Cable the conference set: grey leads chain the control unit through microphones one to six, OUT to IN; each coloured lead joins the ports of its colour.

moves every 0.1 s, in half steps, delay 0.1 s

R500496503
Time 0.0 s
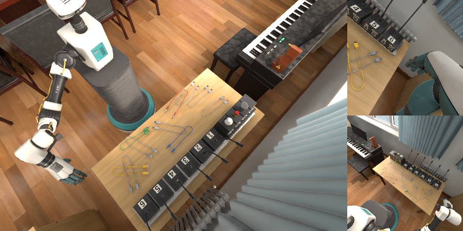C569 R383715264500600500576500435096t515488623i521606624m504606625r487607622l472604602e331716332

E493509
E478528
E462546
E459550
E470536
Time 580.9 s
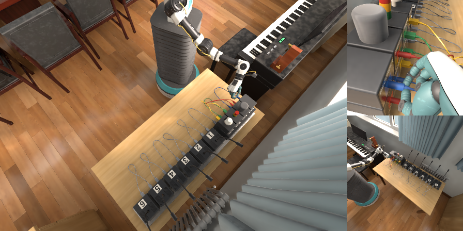C569 R616771391533585458421500439000t515536606i519555608m507545563r490543556l478542551e558739477

R493484509t500489500i499512500m500499503r500499502l500499501
R486470515t500480503i497526499m500499506r500497504l500500503
R470448532t500482503i497523502m500500506r500499505l500499504
R456434547i498512502m499500506r500499503
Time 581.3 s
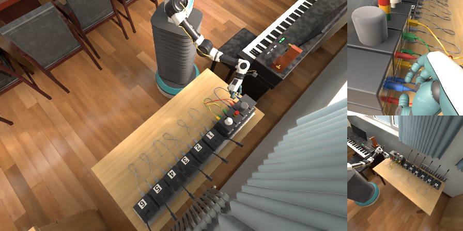C569 R615768392532585458421500438025t515520608i517575608m507544567r490541559l478541553e556742478

R444426562i499501502m499500505r500500502l501498504
R438430567t500499501m500500504r500500502
R434434570r500500502l501499503
R433436571r500500502
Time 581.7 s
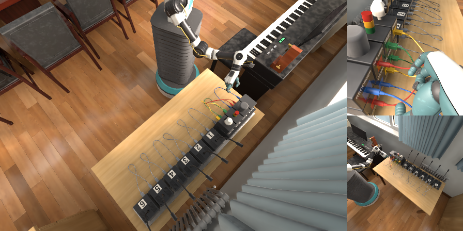C569 R604755403533585458421500438034t515513609i515580610m506544573r490541562l479539558e549751482

R438442567r500500502
R444452559r500500502l500500501
R458464544r500500502
R473476528
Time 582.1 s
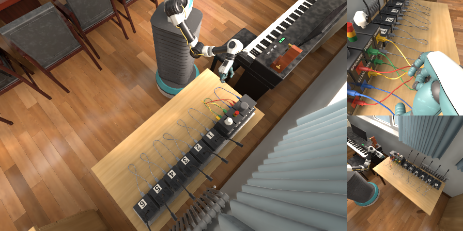C569 R593745415533585458421500438034t515513610i515580610m507544574r490541565l479539559e546755486

R488486514
hold
hold
hold
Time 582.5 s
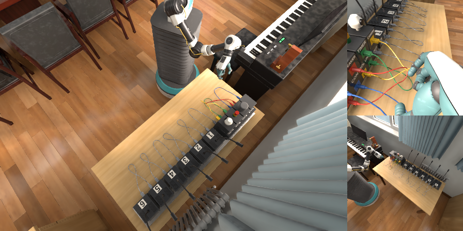C569 R591743417532585459421500439034t515513610i515580610m507544574r490541566l479539560e546755486

hold
hold
hold
hold
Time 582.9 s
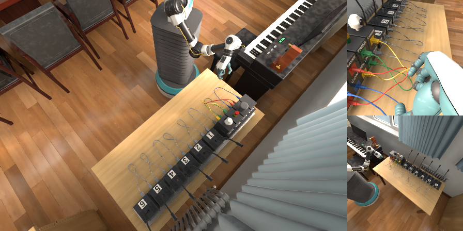C569 R591743417532585459421500439034t515513610i515580610m507544574r490541566l479539560e546755486

hold
hold
hold
hold
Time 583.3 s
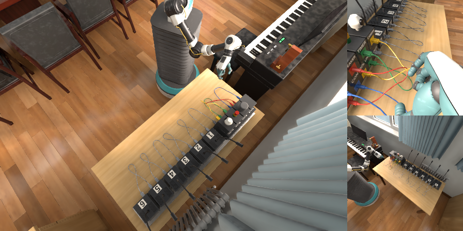C569 R591743417532585459421500439034t515513610i515580610m507544574r490541566l479539560e546755486

done
